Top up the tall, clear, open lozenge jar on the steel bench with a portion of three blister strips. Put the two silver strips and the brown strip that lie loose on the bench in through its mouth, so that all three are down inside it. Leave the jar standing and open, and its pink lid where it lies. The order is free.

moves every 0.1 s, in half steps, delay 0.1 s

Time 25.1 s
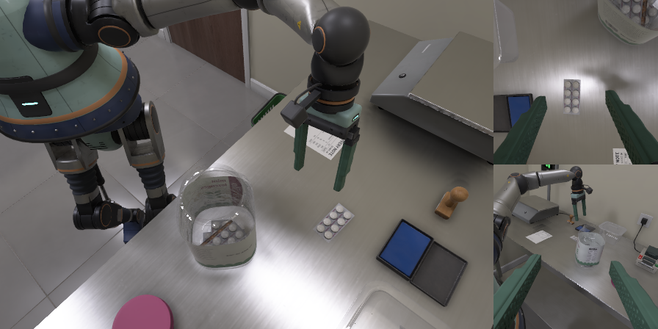C556 R361563343595528490491495401080e276608329 L528620317498596473422516561071e499574396

L540572505486470516503
L538572504486470516500
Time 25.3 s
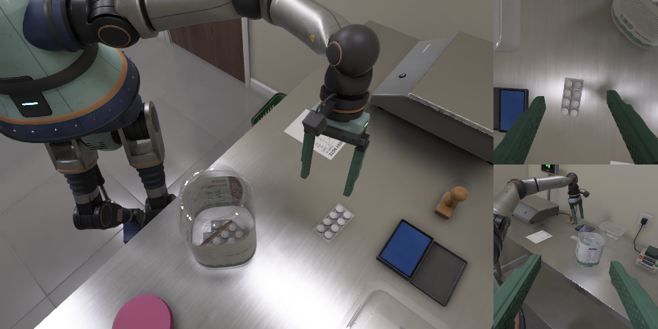C556 R361563343595528490491495401080e276608329 L532627318496594467415514551074e500581398

L533574504486470516503
L530576503486472516500
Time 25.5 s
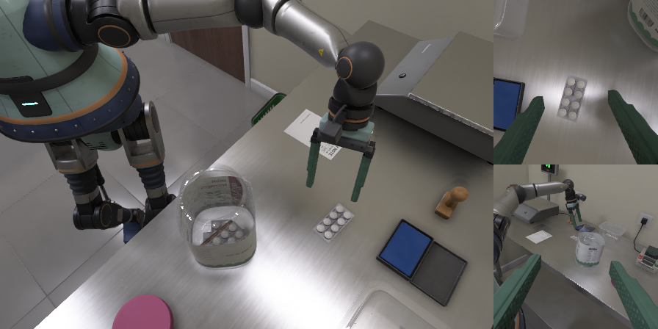C556 R361563343595528490491495401080e276608329 L536635318494592462409511541077e501587400

L530576503486472516503
L530574501486472516500e498524510
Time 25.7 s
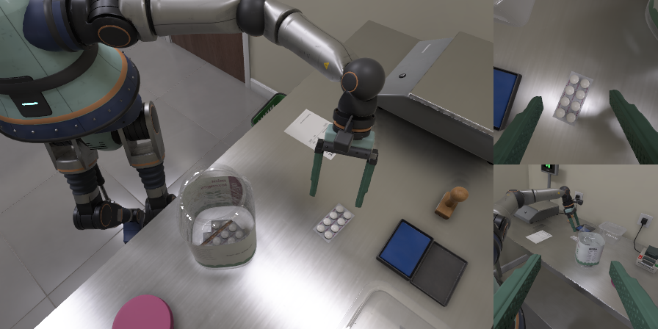C556 R361563343595528490491495401080e276608329 L540644319492590456405507530080e501592402

L525574501486472516500e502508504
L516544501491482509500e502502499
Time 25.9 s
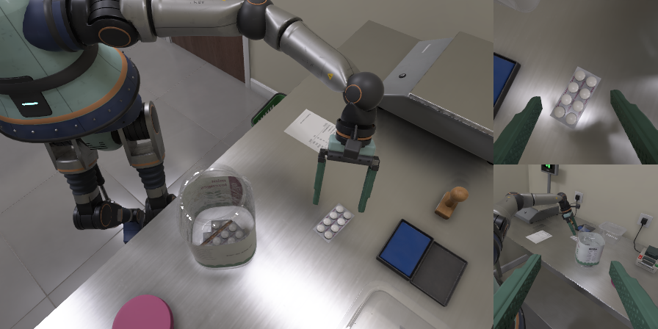C556 R361563343595528490491495401080e276608329 L543652319492586450402502519080e501595403

Le502502499
L501498497
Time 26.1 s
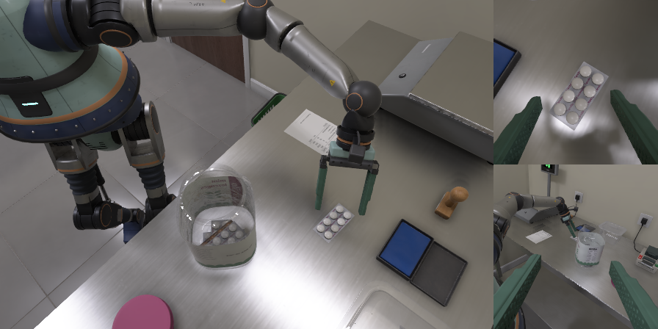C556 R361563343595528490491495401080e276608329 L544656319492585448401500514080e501596403

L500500500
L499502498
